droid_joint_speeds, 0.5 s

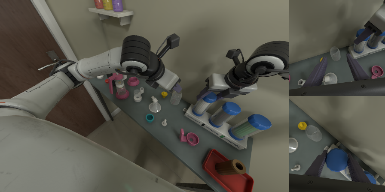R joints 110 35 -109 103 -92 67 54, 534 -121 154, 33 9 -94, 26 -97 0, 58. L joints 71 35 -60 129 -129 89 53, 480 46 222, 61 -33 -72, -48 -88 0, 60. Torso joints 390. Base. Camera 141 31 507, 61 27 -75, 40 -92 0

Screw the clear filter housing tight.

[0.04, -0.53, -0.11, -0.43, 0.17, 0.55, 2.06, 0.62, 0.00, -0.01, 0.00, 0.00, 0.00, 0.01, 0.00, 0.53, -0.001, 0.000, 0.000, 0.000]
